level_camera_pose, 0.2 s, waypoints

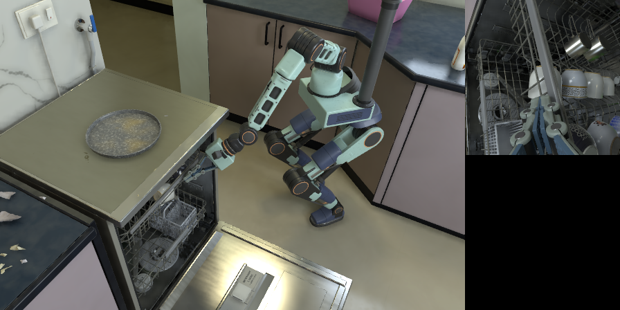R -156 1049 1033, -77 61 -16, -63 -70 34, 0. Camera 1539, 0 67 74, 100 -1 0
R461762508423561484437430534000

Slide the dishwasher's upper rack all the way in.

R456761511421560485439428534000
